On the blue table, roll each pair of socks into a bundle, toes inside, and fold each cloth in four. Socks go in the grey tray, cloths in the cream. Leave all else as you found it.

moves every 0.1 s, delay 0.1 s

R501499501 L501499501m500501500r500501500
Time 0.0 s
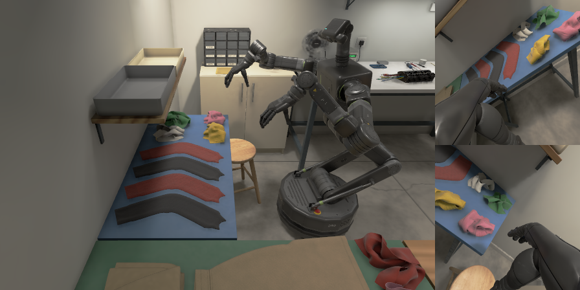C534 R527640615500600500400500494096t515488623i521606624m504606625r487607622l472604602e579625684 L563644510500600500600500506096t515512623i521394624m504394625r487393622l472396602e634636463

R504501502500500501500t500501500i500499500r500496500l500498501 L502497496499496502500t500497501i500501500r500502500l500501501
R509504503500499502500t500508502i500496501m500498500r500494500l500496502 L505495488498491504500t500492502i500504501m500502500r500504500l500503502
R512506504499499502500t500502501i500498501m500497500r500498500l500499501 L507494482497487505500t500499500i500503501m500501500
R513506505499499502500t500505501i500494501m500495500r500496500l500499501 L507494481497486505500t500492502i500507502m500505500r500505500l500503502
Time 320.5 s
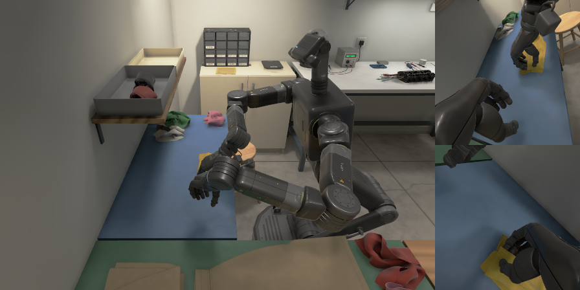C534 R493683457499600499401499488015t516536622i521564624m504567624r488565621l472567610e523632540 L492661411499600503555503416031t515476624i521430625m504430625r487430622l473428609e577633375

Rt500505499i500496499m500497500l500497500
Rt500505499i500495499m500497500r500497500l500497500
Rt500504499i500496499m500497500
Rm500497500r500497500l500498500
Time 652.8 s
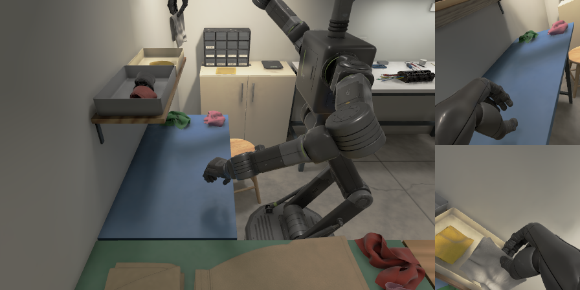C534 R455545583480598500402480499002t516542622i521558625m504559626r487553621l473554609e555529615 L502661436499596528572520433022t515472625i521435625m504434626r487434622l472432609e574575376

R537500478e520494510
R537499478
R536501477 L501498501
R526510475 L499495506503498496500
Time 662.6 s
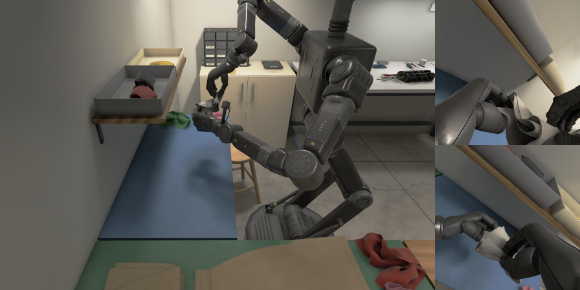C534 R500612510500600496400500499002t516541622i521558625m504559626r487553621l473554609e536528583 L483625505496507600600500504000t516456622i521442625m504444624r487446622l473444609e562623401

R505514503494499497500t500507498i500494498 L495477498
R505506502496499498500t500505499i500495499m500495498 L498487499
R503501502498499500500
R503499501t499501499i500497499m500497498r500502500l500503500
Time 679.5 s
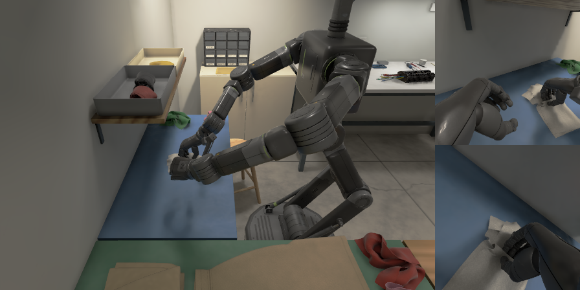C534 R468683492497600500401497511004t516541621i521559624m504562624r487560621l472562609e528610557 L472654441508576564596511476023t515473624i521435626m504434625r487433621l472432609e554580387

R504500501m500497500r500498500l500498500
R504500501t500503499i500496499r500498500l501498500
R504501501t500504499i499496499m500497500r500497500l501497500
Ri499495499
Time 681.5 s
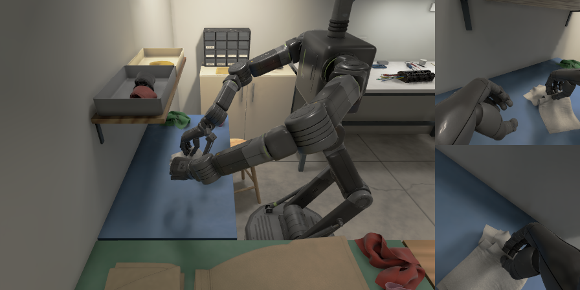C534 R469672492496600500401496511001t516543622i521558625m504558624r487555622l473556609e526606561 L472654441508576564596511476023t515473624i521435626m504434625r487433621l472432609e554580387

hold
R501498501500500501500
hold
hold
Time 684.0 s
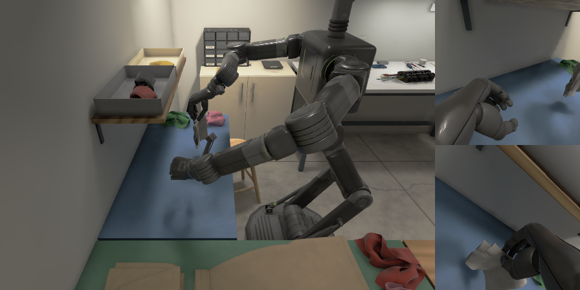C534 R478635503491600500401491505001t516543622i521558625m504558624r487554622l473556609e523586582 L472654441508576564596511476023t515473624i521435626m504434625r487433621l472432609e554580387

R514462521
R514463522500498500500
R512465520501497501500
R508478512
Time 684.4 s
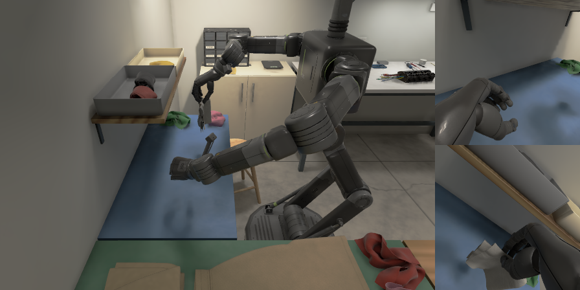C534 R484617513490600499400490501001t516543622i521558625m504558624r487554622l473556609e525578592 L472654441508576564596511476023t515473624i521435626m504434625r487433621l472432609e554580387

R504491505
hold
hold
hold
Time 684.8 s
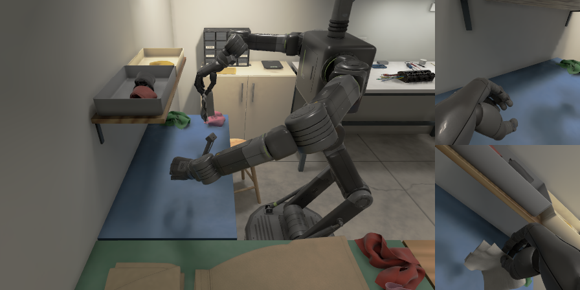C534 R486611516490599500401490499001t516543622i521558625m504558624r487554622l473556609e526576595 L472654441508576564596511476023t515473624i521435626m504434625r487433621l472432609e554580387

hold
hold
hold
hold
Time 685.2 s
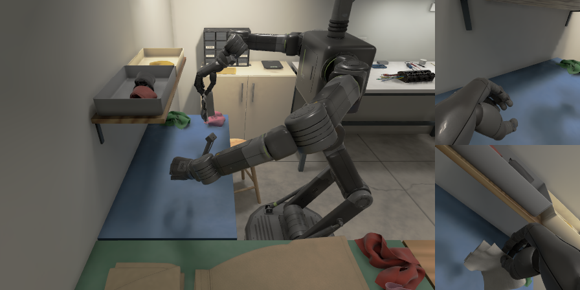C534 R486611516490599500401490499001t516543622i521558625m504558624r487554622l473556609e526576595 L472654441508576564596511476023t515473624i521435626m504434625r487433621l472432609e554580387

hold
hold
hold
R501499501
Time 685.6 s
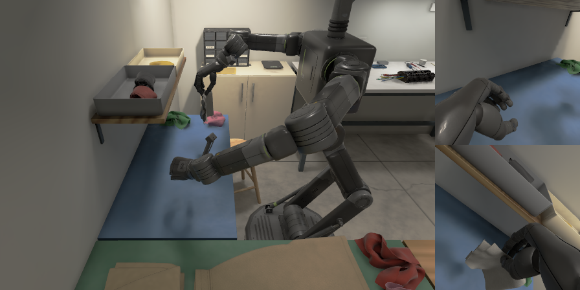C534 R486611516490599500401490499001t516543622i521558625m504558624r487554622l473556609e526576595 L472654441508576564596511476023t515473624i521435626m504434625r487433621l472432609e554580387

hold
hold
hold
hold
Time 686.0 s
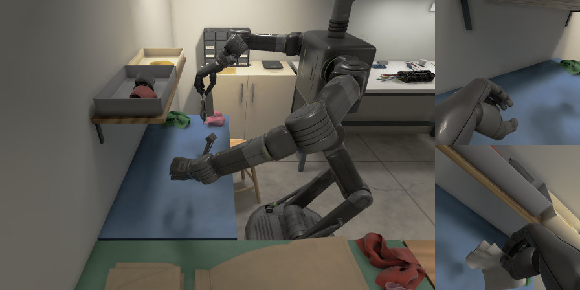C534 R486611516490599500401490499001t516543622i521558625m504558624r487554622l473556609e526576595 L472654441508576564596511476023t515473624i521435626m504434625r487433621l472432609e554580387

hold
hold
hold
hold
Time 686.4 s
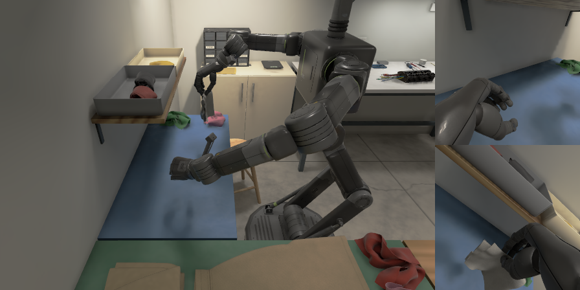C534 R486611516490599500401490499001t516543622i521558625m504558624r487554622l473556609e526576595 L472654441508576564596511476023t515473624i521435626m504434625r487433621l472432609e554580387

hold
hold
hold
hold
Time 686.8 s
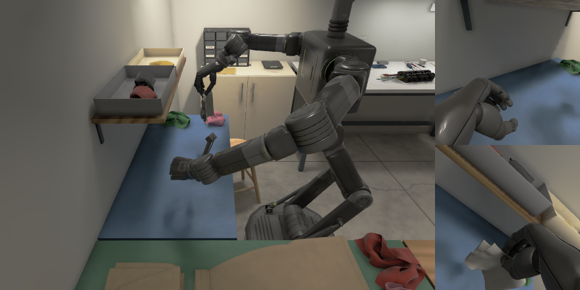C534 R486611516490599500401490499001t516543622i521558625m504558624r487554622l473556609e526576595 L472654441508576564596511476023t515473624i521435626m504434625r487433621l472432609e554580387

hold
hold
hold
hold
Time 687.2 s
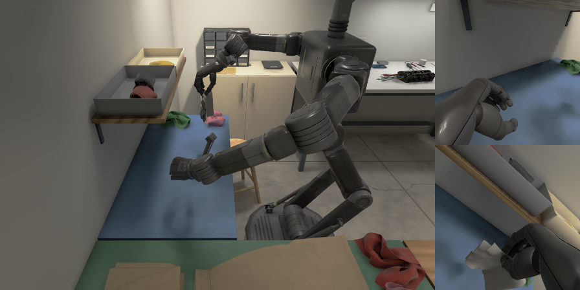C534 R486611516490599500401490499001t516543622i521558625m504558624r487554622l473556609e526576595 L472654441508576564596511476023t515473624i521435626m504434625r487433621l472432609e554580387

hold
hold
hold
hold
R501497503
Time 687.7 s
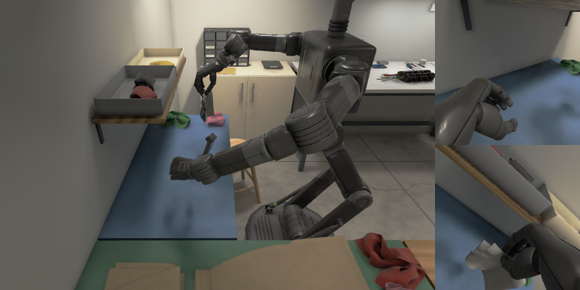C534 R486611516490599500401490499001t516543622i521558625m504558624r487554622l473556609e526576595 L472654441508576564596511476023t515473624i521435626m504434625r487433621l472432609e554580387

R499488514
R498477525499500501500e510486522
R498471531e513484527
R498470532500499501500 L501498502500500500500
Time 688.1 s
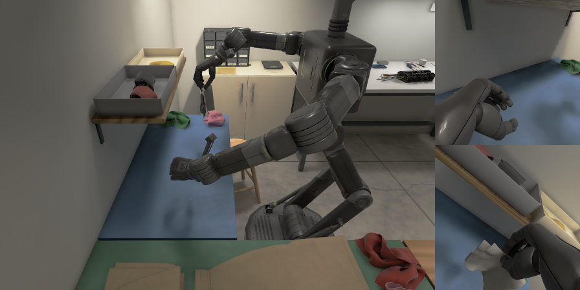C534 R485605523489599499401489499001t516543622i521558625m504558624r487554622l473556609e528573600 L472654441508576564596511476023t515473624i521435626m504434625r487433621l472432609e554580387

R498472531501499501500
R497471530500500502500 L501498500
R497471530
R497472530500500501500
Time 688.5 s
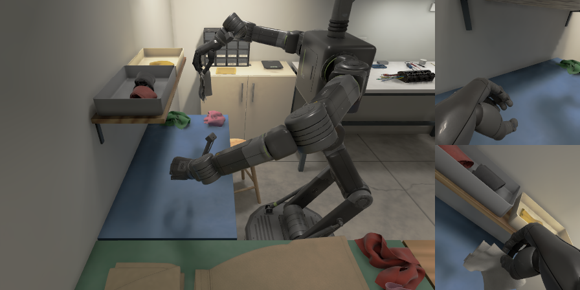C534 R483593536487599499401487499001t516543622i521558625m504558624r487554622l473556609e534568610 L472654441508576564597510476023t515473624i521435626m504434625r487433621l472432609e554580387

R497471531500500502500
R497472531
R496475532500500501500
R495478531
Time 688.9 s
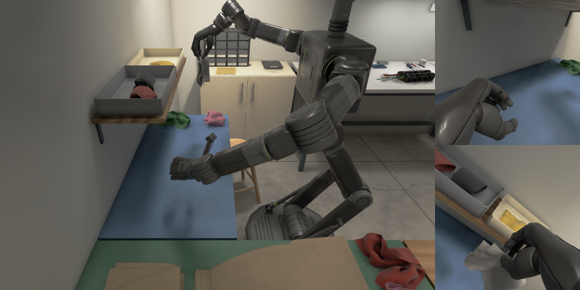C534 R482581549485599499401485499001t516543622i521558625m504558624r487554622l473556609e541565618 L472654441508576564597510476023t515473624i521435626m504434625r487433621l472432609e554580387

R494479532500499501500e515495514
R494479532e516493514
R493479532500500502500
R494479532
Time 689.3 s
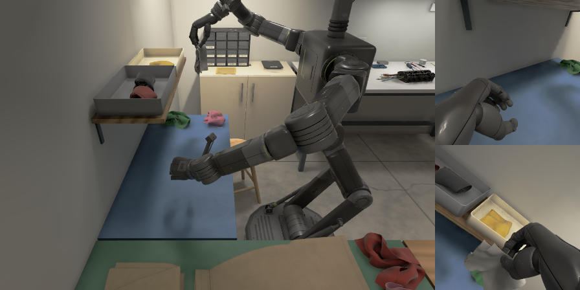C534 R478572563484599499401484498001t516543622i521558625m504558624r487554622l473556609e547562625 L472654441508576564597510476023t515473624i521435626m504434625r487433621l472432609e554580387

R494479532500500501500
R493480532
R489485529500500501500
R485490526
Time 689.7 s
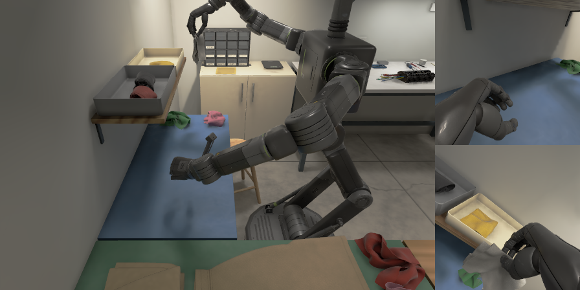C534 R475564576483599499402483498001t516543622i521558625m504558624r487554622l473556609e552561628 L472654442508576564597510476023t515473624i521435626m504434625r487433621l472432609e554580387

R483493525
R482495524
R481498514
R479501504
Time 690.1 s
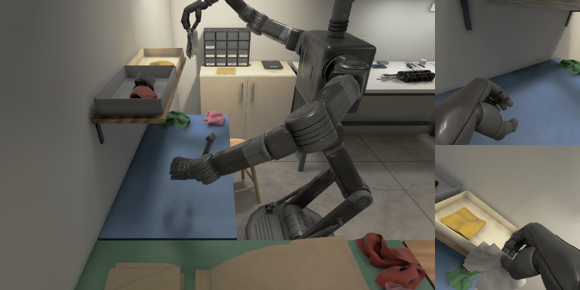C534 R467561587483598499402483498001t516543622i521558625m504558624r487554622l473556609e552561628 L472654442508576564597510476023t515473624i521435626m504434625r487433621l472432609e554580387

R478502499
R478503498
R479503498
R480504498e488497488
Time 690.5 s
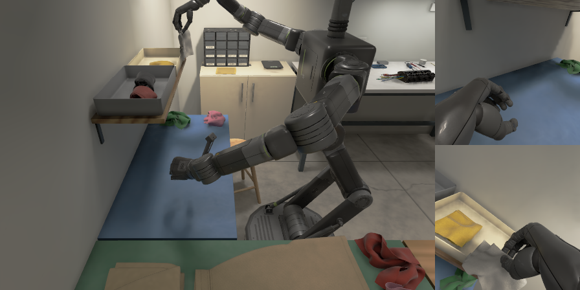C534 R458563586483598499402483497001t516543622i521558625m504558624r487554622l473556609e547561624 L472654442508576564597510476023t515473624i521435626m504434625r487433621l472432609e554580387

R482507499e493499492
R485510500500500502500
R486511500
R487513499
